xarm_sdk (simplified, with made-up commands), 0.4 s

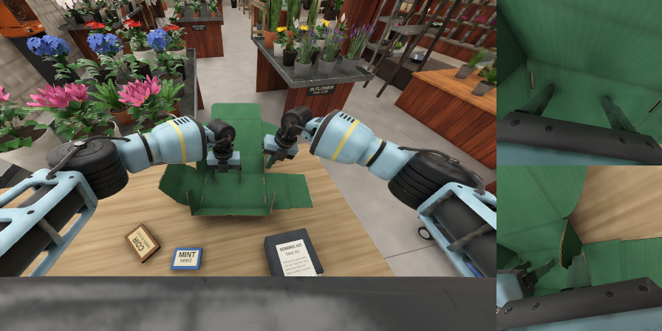R 578 -77 69, 1 30 -95, -1 -95 -30, 0. L 546 86 16, -16 0 -99, 0 -100 0, 90. Base. Head 0 50. Camera 170 0 548, 64 0 -76, 0 -100 0
right.set_servo_cartesian([578.5, -76.5, 69.0, -162.5, -0.5, -0.5])
right.set_gripper_position(0)
left.set_servo_cartesian([546.4, 85.7, 16.1, 180.0, 9.3, 0.2])
left.set_gripper_position(693)
base.move(0.0, 0.0, 0.0)
head.move(0.1, 49.9)

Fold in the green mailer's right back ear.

right.set_servo_cartesian([585.9, -33.0, 51.8, -158.0, -0.4, -0.6])
left.set_servo_cartesian([546.1, 86.0, 6.4, 179.9, 9.5, 0.2])
base.move(-0.1, -0.2, 0.0)
